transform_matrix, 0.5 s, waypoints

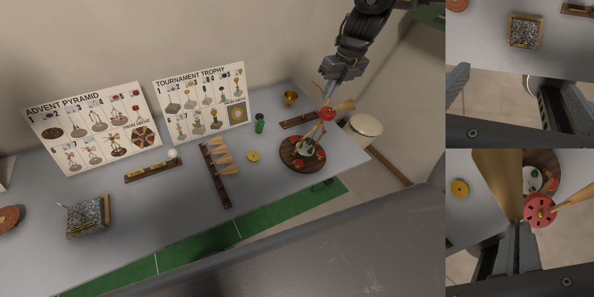R 489 -493 1100, -5 1 -100, -16 -99 0, 3. L 470 423 1249, 0 0 -100, 0 -100 0, 110. Base. Head -17 54. Camera 119 -21 1491, 56 -17 -81, -30 -96 0
right matrix: 0.986 -0.161 -0.047 0.489 -0.161 -0.987 0.008 -0.493 -0.048 -0.001 -0.999 1.100; gripper: 0.003
left matrix: 1.000 0.000 0.000 0.470 0.000 -1.000 -0.001 0.423 0.000 0.001 -1.000 1.249; gripper: 0.110
base: 0.000 0.000 0.000
head: -0.300 0.950

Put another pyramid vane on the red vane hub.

right matrix: 0.891 -0.451 -0.040 0.497 -0.451 -0.892 0.019 -0.533 -0.044 0.001 -0.999 1.077; gripper: 0.000
left matrix: 1.000 0.000 0.000 0.471 0.000 -1.000 0.000 0.423 0.000 0.000 -1.000 1.249
